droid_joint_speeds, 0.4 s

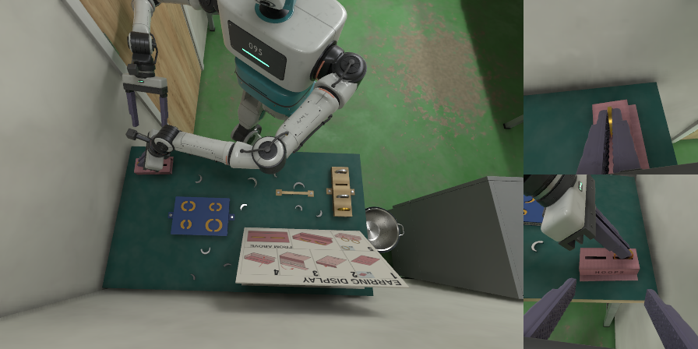R joints 24 72 -26 133 -120 59 23, 470 -230 116, 60 34 -72, 50 -87 0, 96. L joints 82 -1 -95 67 -112 45 26, 589 -183 59, 41 -50 -77, -77 -64 0, 6. Torso joints 337. Base. Camera 560 337 892, -24 -17 -96, -62 78 2

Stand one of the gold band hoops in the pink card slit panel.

[0.00, 0.00, 0.00, 0.00, 0.00, 0.00, 0.00, 0.25, -0.05, -0.01, -0.02, -0.03, -0.03, -0.04, 0.00, 0.78, 0.000, 0.000, 0.000, 0.000]
